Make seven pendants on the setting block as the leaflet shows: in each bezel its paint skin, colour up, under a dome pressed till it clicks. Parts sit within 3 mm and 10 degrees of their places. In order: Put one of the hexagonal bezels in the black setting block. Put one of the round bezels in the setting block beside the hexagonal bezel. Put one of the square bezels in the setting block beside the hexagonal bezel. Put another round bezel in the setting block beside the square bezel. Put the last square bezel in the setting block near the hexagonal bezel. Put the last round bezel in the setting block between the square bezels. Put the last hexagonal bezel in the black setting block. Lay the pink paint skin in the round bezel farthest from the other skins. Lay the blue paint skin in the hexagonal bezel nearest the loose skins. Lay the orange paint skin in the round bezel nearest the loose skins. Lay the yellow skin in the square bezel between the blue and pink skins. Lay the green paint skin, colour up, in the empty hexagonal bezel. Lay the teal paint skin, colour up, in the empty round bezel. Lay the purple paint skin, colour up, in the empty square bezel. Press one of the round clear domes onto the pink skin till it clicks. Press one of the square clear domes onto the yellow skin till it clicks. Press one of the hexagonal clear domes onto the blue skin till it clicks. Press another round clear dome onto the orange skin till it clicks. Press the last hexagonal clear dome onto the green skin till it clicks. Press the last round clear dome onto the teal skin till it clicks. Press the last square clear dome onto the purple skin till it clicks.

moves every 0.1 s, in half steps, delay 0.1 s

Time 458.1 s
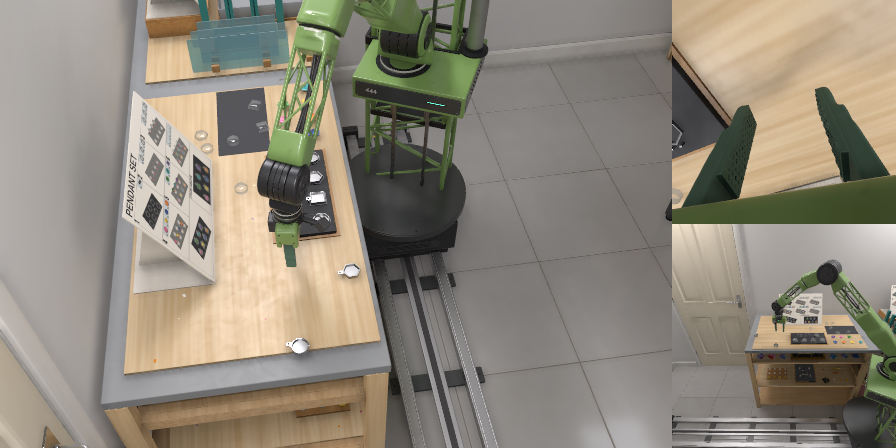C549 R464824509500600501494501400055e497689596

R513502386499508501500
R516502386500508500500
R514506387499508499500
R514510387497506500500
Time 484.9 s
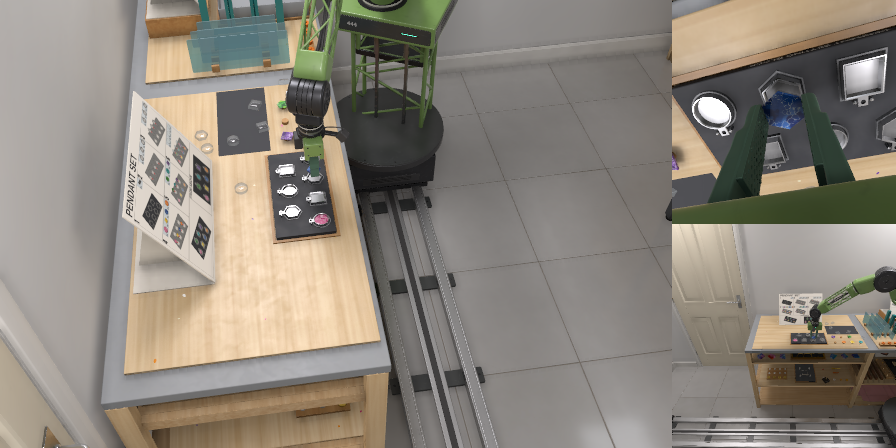C549 R475828585500600500513500401031e498697675

R499532501
R499530499
R500516500500500500508
hold
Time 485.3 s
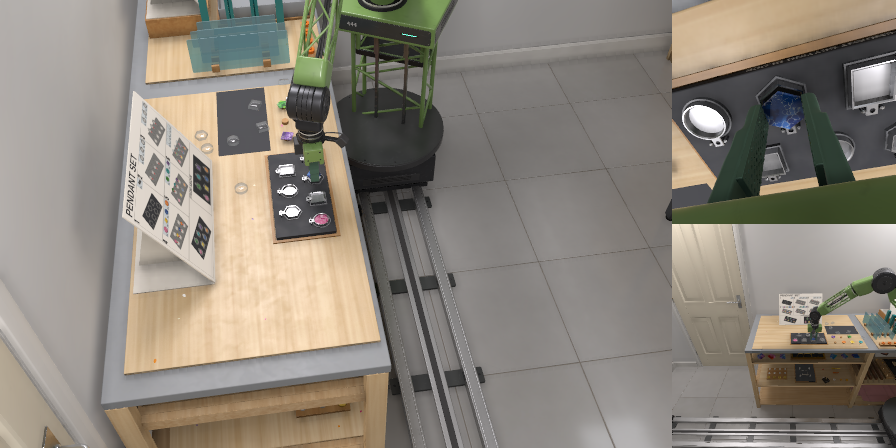C549 R475833585500600500513500401031e498699673

hold
hold
R500502500
hold
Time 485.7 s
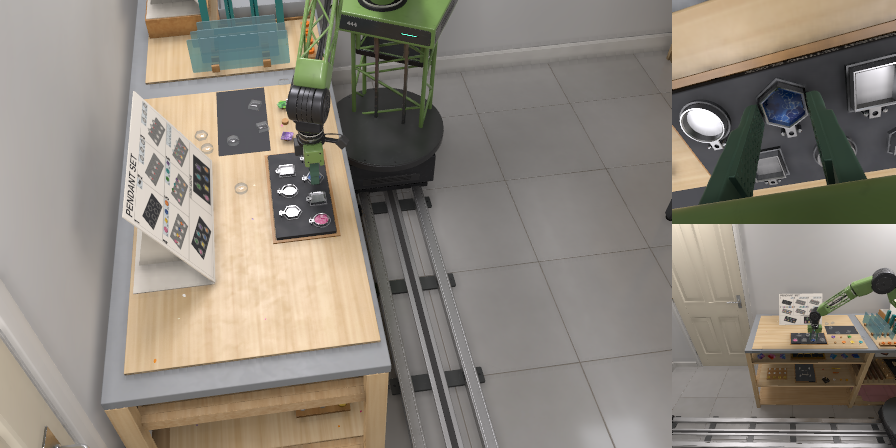C549 R475834585500600500513500401040e498700673

hold
hold
R500486500
R500470506500500500510
R499458525500494500500
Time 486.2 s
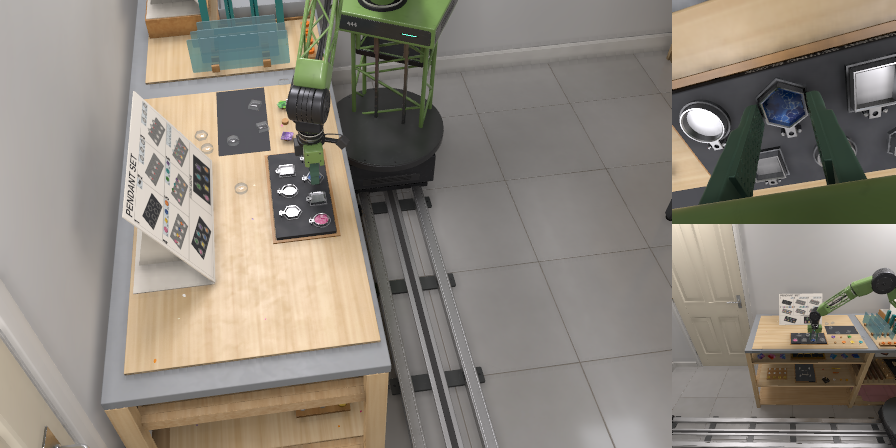C549 R475833585500600500513500401040e498699673

R495456551500488500500
R492468583500478500500
R490484609500470500500
R490494617500466500500
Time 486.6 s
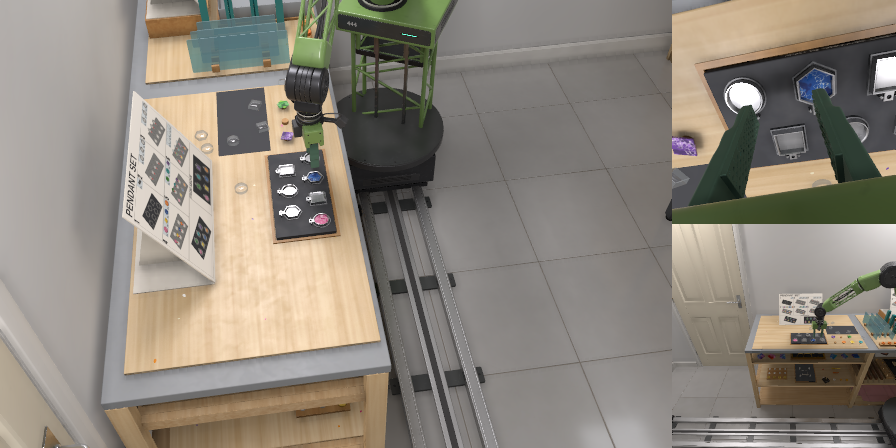C549 R474825596500600500522500403050e498689683

R490498620501466499500
R490502620503466500500
R489506618501466501500
R489514616500466500500
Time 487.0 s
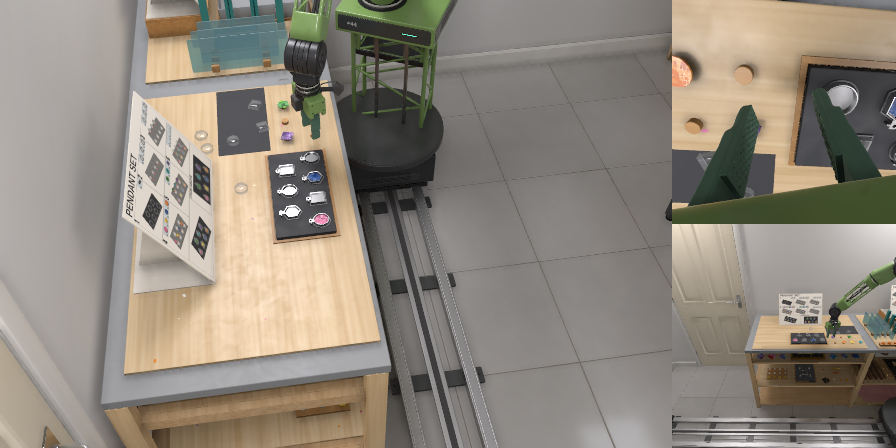C549 R473825623500600500547500412050e497676697

R489522607501468499500
R493522579503476500500
R495516548503484500500
R498510521
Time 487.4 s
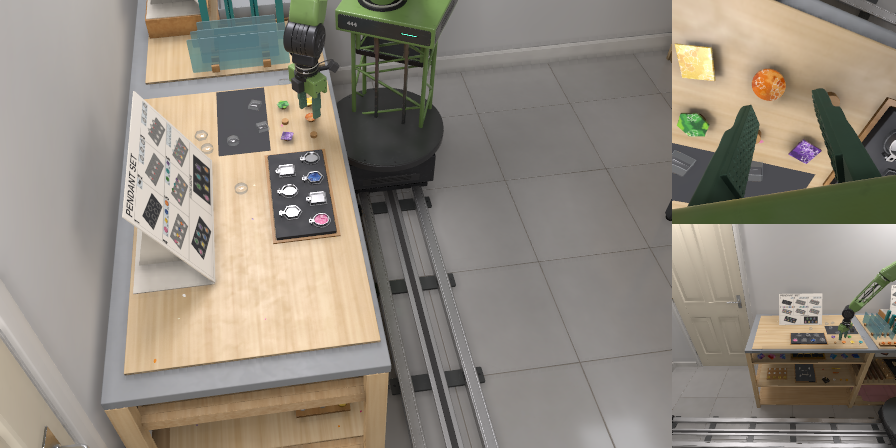C549 R472828645500600499566500425050e495670707

R500504506500498500500
hold
hold
R501518499
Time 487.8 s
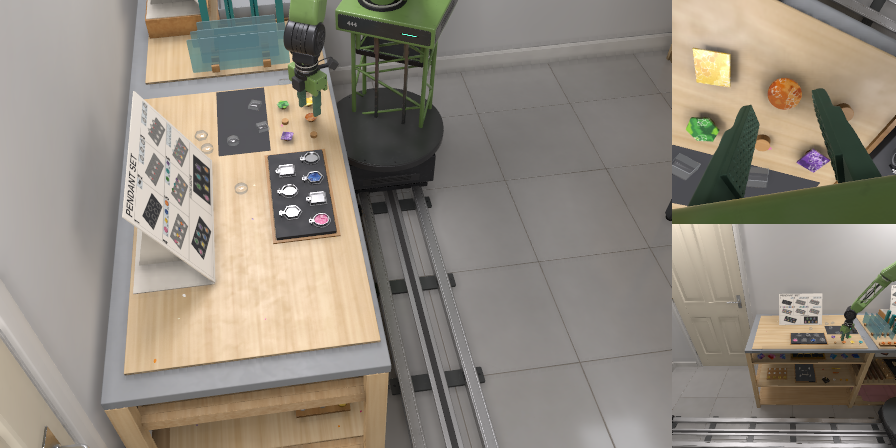C549 R471830648500600500569500427050e494670707

R503534500
R501536499
R500524500
R500512500
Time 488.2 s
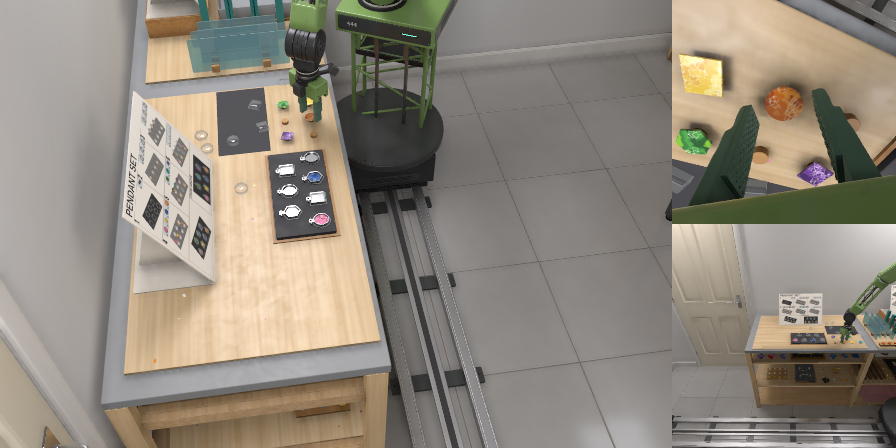C549 R472835648500600500569500427050e493673703

hold
hold
R500502500500500500482
hold
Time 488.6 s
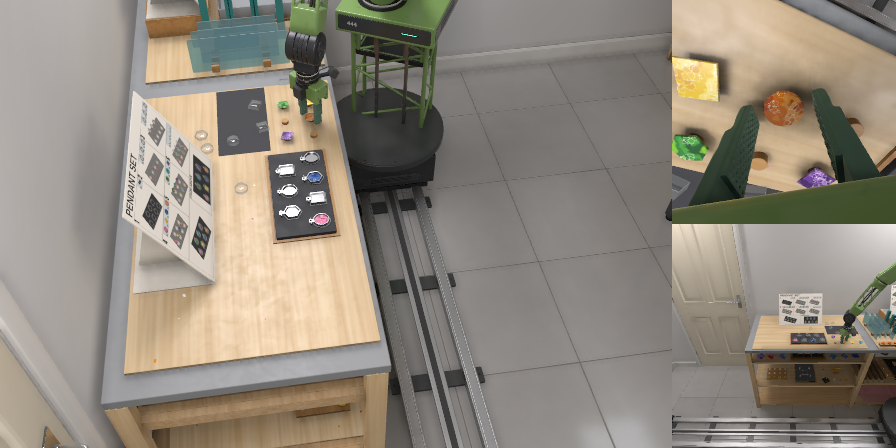C549 R472837648500600500569500427049e492674702

hold
hold
hold
hold
R500486500
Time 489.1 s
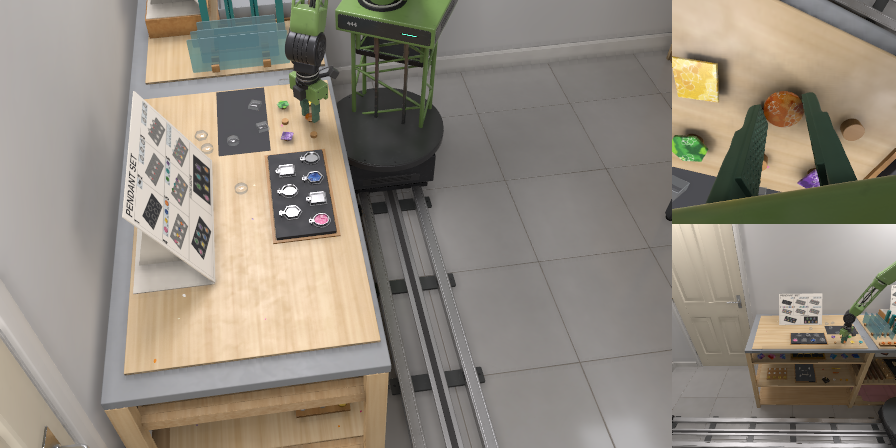C549 R472837648500600500569500427033e492674702

R500470497
R501454486500506500500
R502446463500516500500
R505456434500528500500
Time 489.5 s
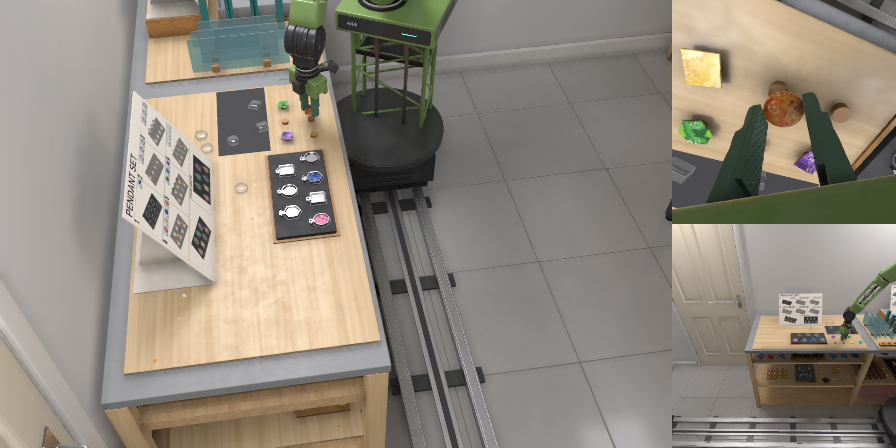C549 R472830645500600500566500425033e494671705

R506474405500538500500
R505492390500544500500
R505500390500544500500
R505512393500542500500
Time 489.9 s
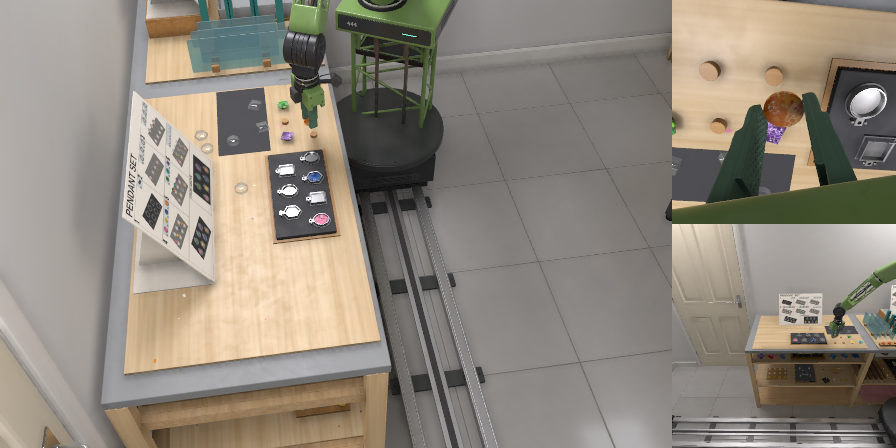C549 R472824624500600500541500409033e496674700

R504520400500542500500
R504518427500532500500
R504514453499520501500
R501506477
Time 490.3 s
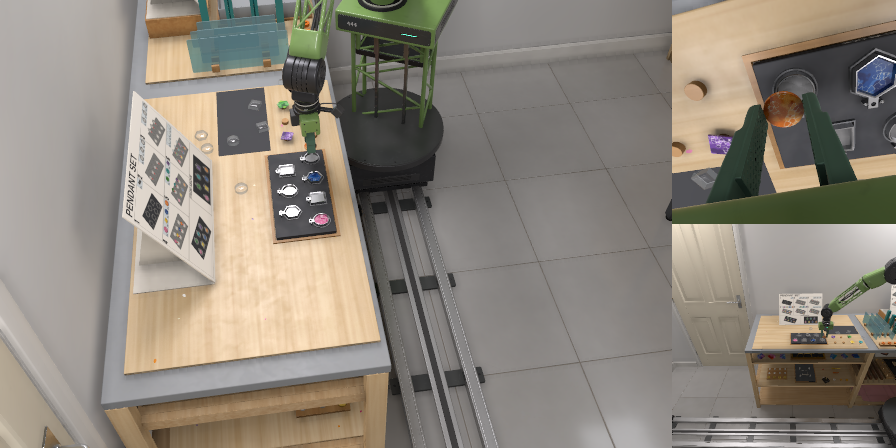C549 R472828605500600501515501401033e496685687

hold
R499500501
R500500500499500499500
R500500500
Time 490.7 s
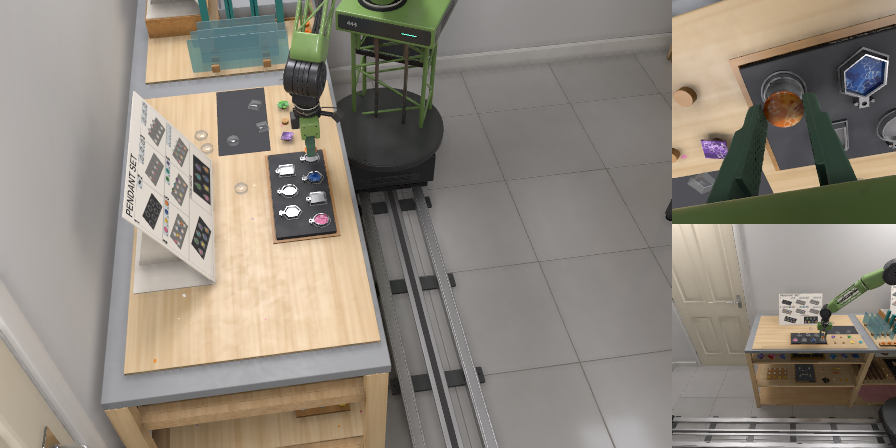C549 R473828604500600500513500401033e497687685

hold
hold
hold
R500516500
R500530500
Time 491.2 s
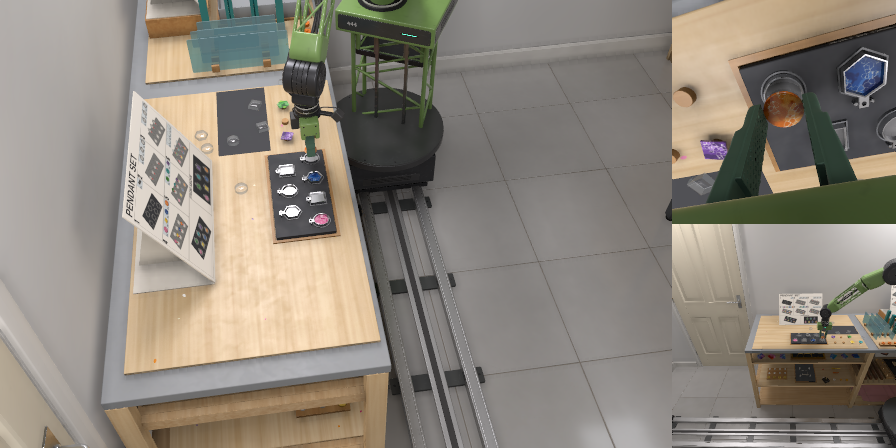C549 R472828604500600500513500401033e496687685

R500530500
R500518500500500500509
R500508500
hold
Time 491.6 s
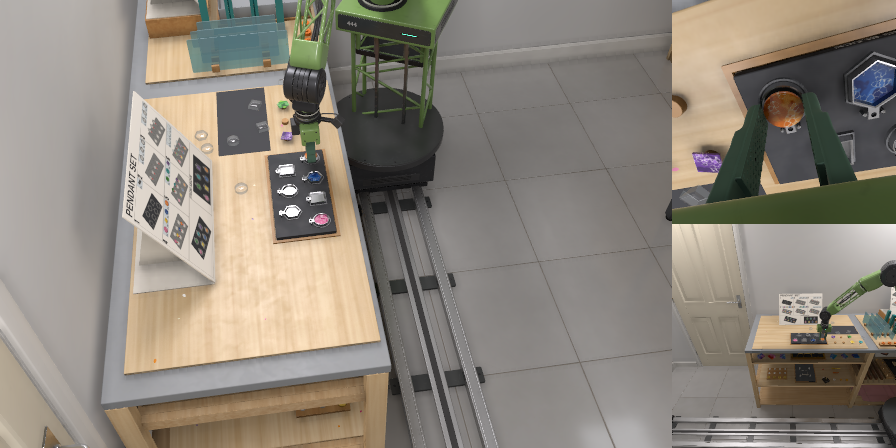C549 R472834604500600500513500401034e496690683

hold
hold
R500500500
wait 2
R500486500
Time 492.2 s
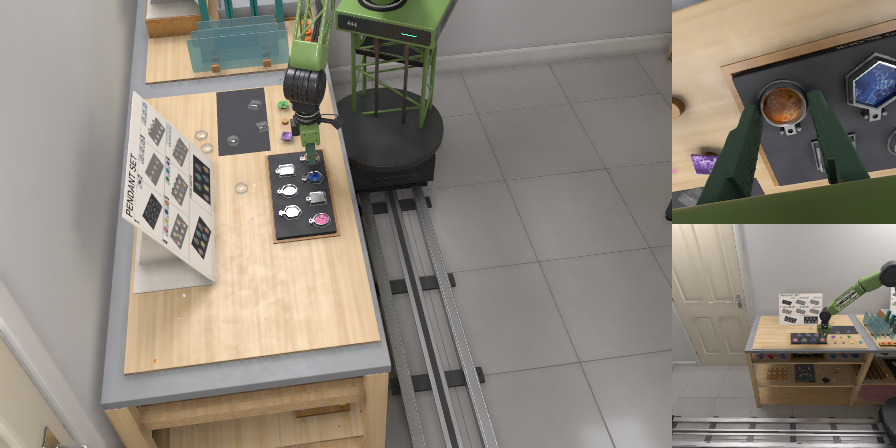C549 R472834604500600500513500401042e496690683

R500472503500500500505
R499458525500498500500
R496458552500496500500
R492468583500494500500
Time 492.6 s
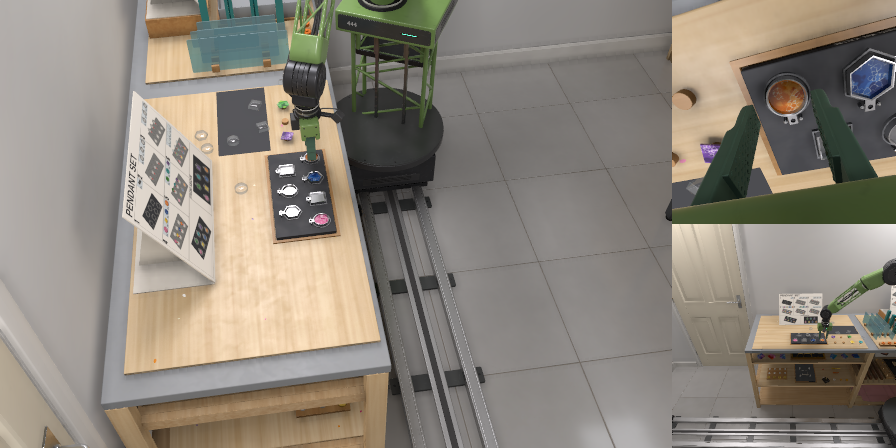C549 R472829606500600500513500401047e496686686

R491486606500490500500
R491494616501488501500
R490498617501488501500
R490502617501490499500
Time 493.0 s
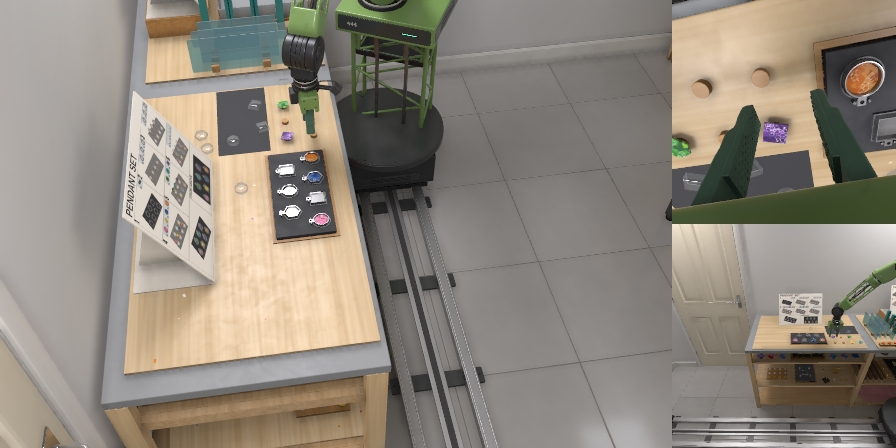C549 R471824628500600500520500402047e496674700

R489506616501490499500
R490514611501488499500
R491524603503488500500
R492522577501492501500
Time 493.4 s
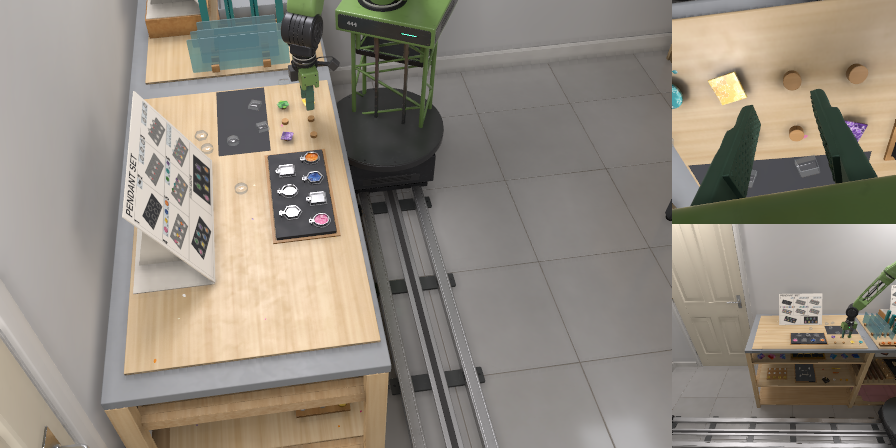C549 R470826653500600499528499404047e494666712

R498516548500496500500
R499508523
hold
hold
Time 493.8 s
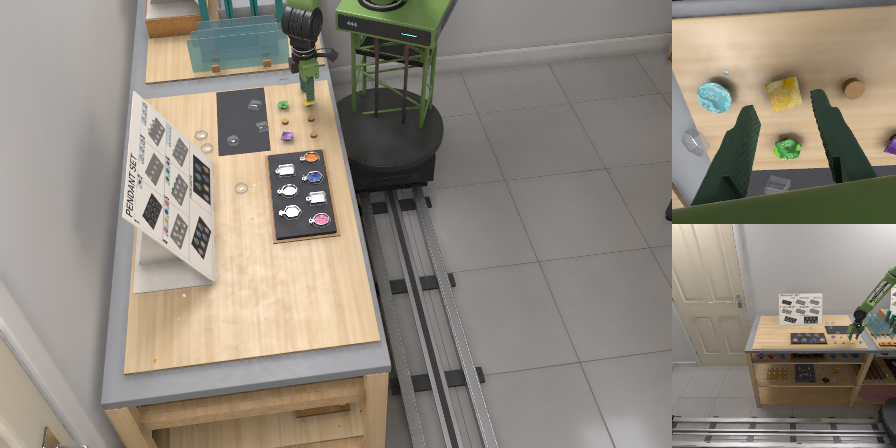C549 R469830666500600500532500405047e492665716

R501520499
R501536499501498501500
R500536497
R503524500
